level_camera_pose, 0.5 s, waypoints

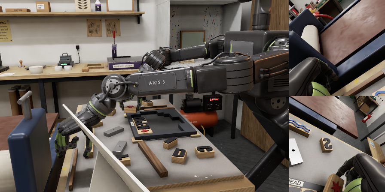R -65 310 981, 0 100 0, -99 0 11, 30, tips 15 14 124, 15 75 125, 6 44 63, -10 42 56, -21 41 52. L -201 324 617, -12 99 -2, 98 12 19, 34, tips 15 -13 124, 15 -81 126, 6 -43 74, -10 -40 66, -21 -39 59. Base. Camera 386, 0 26 97, 100 2 0
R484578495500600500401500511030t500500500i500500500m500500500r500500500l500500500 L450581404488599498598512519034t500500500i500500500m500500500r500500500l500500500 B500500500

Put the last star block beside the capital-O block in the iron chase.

R496580497500600500402500482015t501515498i502485498r500502499l500501499 L450581404488599498598512519035r500500499
